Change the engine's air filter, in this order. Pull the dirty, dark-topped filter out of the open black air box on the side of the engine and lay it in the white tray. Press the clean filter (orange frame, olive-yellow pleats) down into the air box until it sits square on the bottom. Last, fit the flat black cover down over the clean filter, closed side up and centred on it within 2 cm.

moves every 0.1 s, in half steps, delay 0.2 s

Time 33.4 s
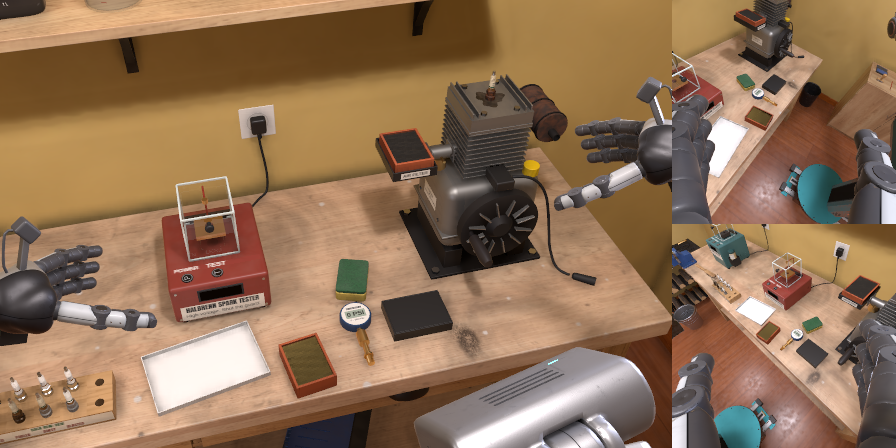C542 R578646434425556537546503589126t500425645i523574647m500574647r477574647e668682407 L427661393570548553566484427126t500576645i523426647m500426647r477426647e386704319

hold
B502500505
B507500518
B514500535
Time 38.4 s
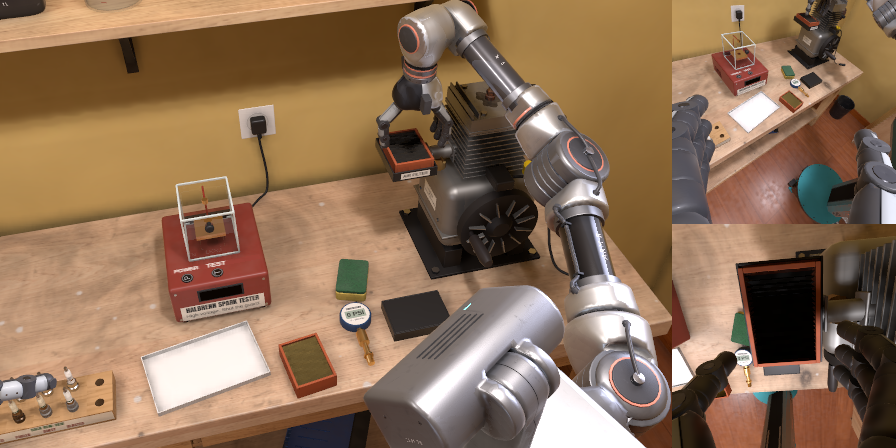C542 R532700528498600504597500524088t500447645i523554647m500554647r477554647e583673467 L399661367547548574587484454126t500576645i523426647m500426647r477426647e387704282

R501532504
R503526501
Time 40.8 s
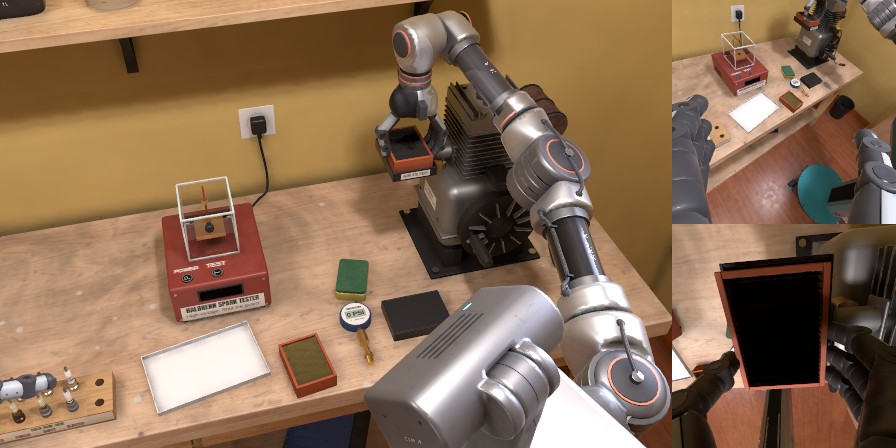C542 R532704529500600500597500524075t500451645i523544646m500544647r477544647e579673467 L399661367548548574587484454126t500576645i523426647m500426647r477426647e387704282

R459448463511500507500
R436476445516498512500
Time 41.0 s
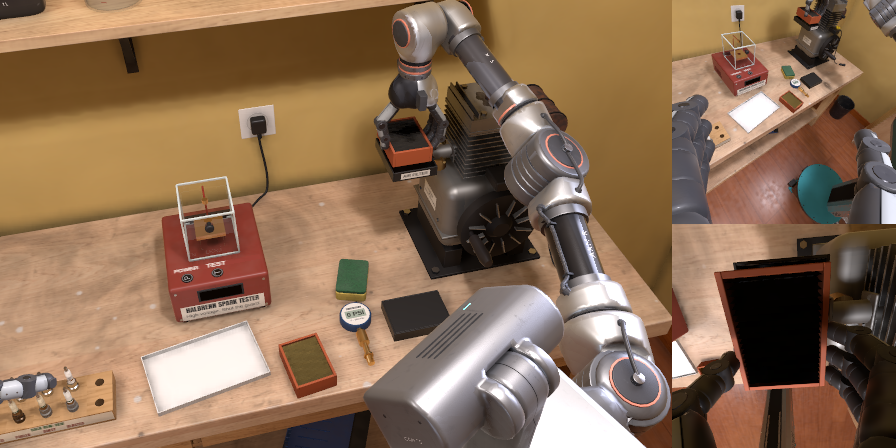C542 R530696528499600502597501524075t500451645i523544646m500544647r477544647e578669466 L400661367548548574587484454126t500576645i523426647m500426647r477426647e387704283

R428496437519498513500
R427502433517500515500
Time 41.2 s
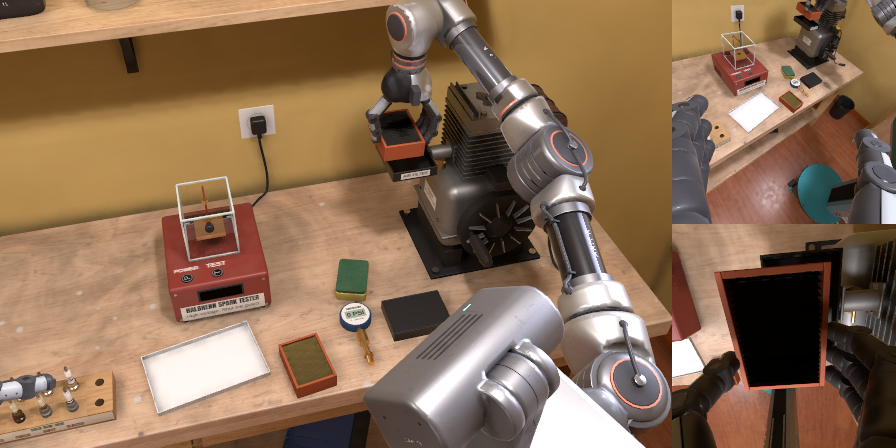C542 R523693522495600508597503525075t500451645i523544646m500544647r477544647e582671467 L399661366548548574587484454126t500576645i523426647m500426647r477426647e387704282

R424506432517500515500
R425510434515498514500
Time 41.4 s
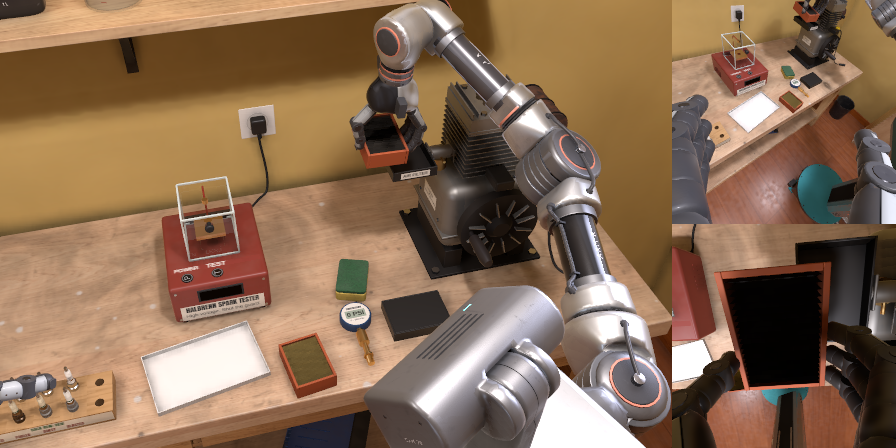C542 R514693515489598516597506525075t500451645i523544646m500544647r477544647e584673467 L400661367548548574587484454126t500576645i523426647m500426647r477426647e387704282

R425514434512496513500
R425520435510496512500
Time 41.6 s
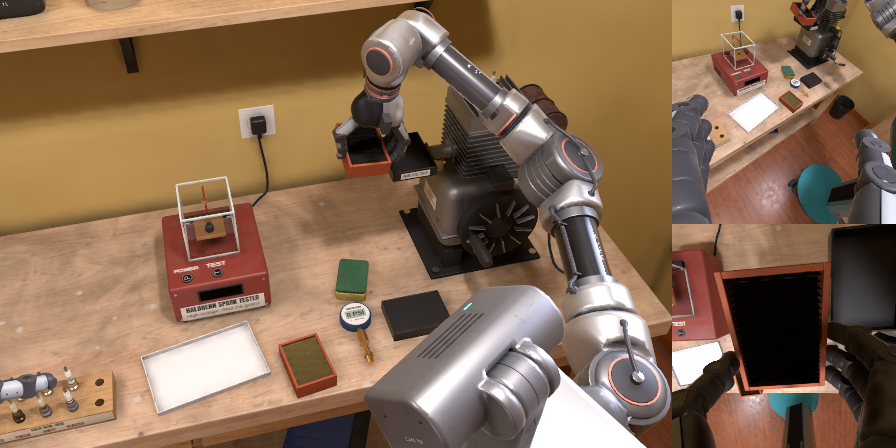C542 R506694507484596522596509526075t500451645i523544646m500544647r477544647e584675468 L400661366548548574587484454126t500576645i523426647m500426647r477426647e387704283

R426526437507496510500
R426532439505494509500
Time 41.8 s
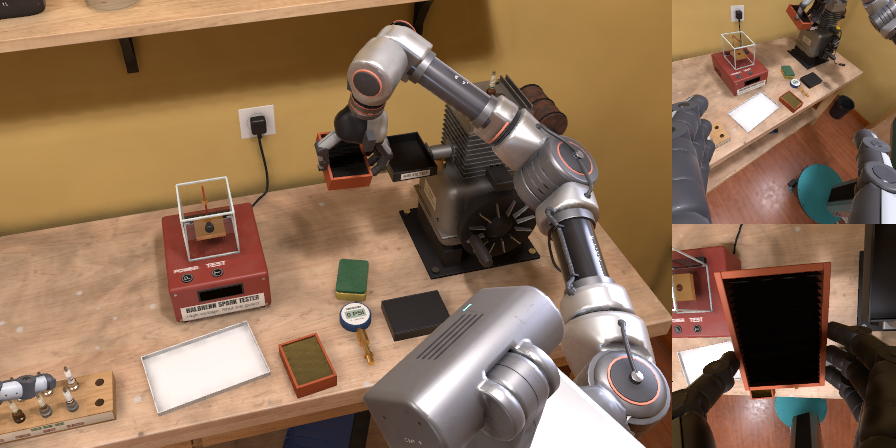C542 R497696500480594526595512528075t500451645i523544646m500544647r477544647e582676468 L399661366548548574587484454126t500576645i523426647m500426647r477426647e387704283

R432534444502494506500
R440534450501494504500
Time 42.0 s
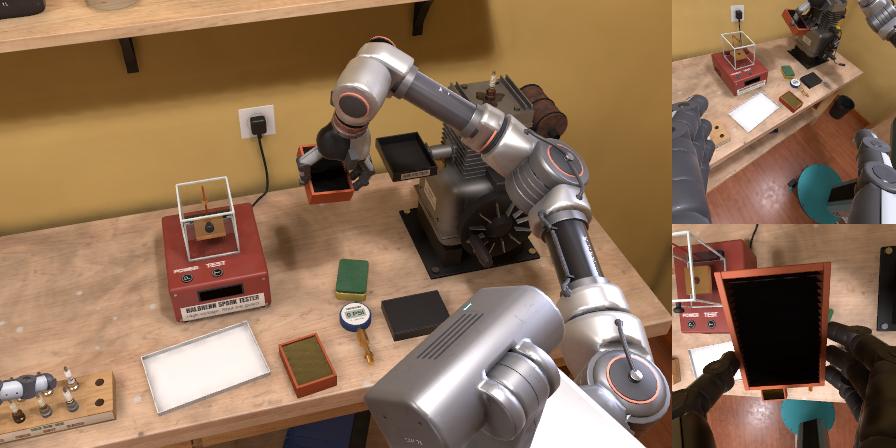C542 R489699494477593528594514530075t500451645i523544646m500544647r477544647e578678468 L400661367548548574587484454126t500576645i523426647m500426647r477426647e387704283

R454528462499494504500
R471520475
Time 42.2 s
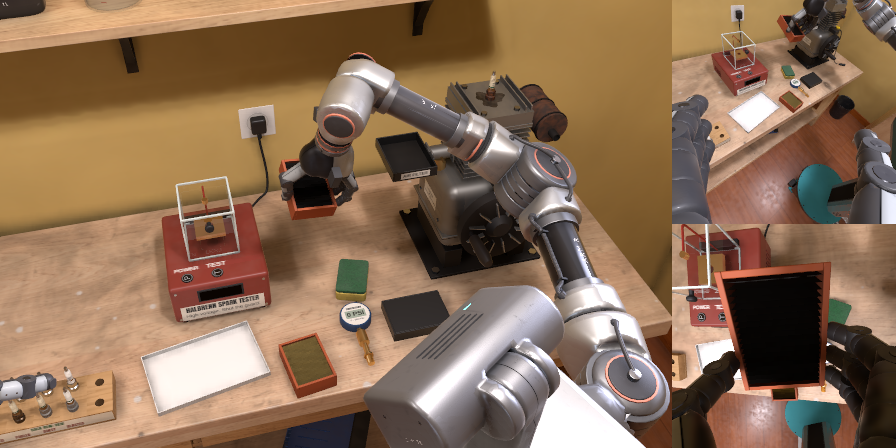C542 R482703488475593528593515533075t500451645i523544646m500544647r477544647e574680468 L399661366548548574587484454126t500576645i523426647m500426647r477426647e387704283

R486510488
hold
